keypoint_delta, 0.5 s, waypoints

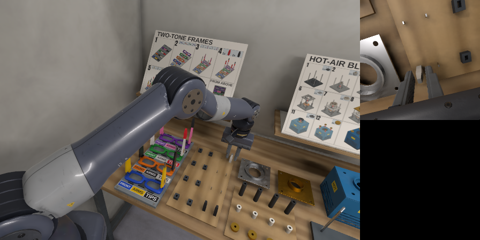R 255 534 561, 0 100 0, -92 0 40, 22. Camera 568, 4 55 83, 100 -8 0

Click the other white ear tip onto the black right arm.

R500513500500499500500499500
